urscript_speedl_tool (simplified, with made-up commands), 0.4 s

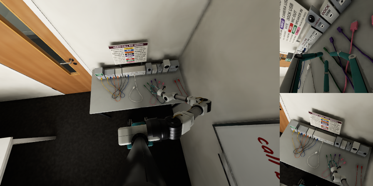R 153 1158 536, -53 50 69, 30 87 -40, 29, tips 0 -21 200, 18 10 199, -18 10 199. Base. Camera 1203, 0 93 36, 100 1 0

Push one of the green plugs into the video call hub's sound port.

speedl(in_tool([0.004, -0.034, 0.118, -0.01, -0.06, -0.04]), a=5)
rq_move(232)
set_thumb([0.000, 0.009, -0.003])
set_index([-0.010, -0.006, -0.003])
set_middle([0.011, -0.008, -0.003])
set_base([0.000, 0.000, 0.000])
